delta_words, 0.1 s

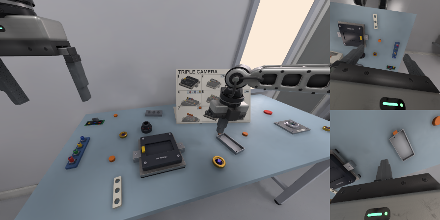R 218 292 332, 0 100 1, 100 0 4, 0. L -224 89 203, 0 100 0, -99 0 -12, 110. Base. Camera 385, 0 52 86, 100 0 0

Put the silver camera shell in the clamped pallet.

R right 4 down 1 away 1 ccw 1 open 40 L right 0 B500500500
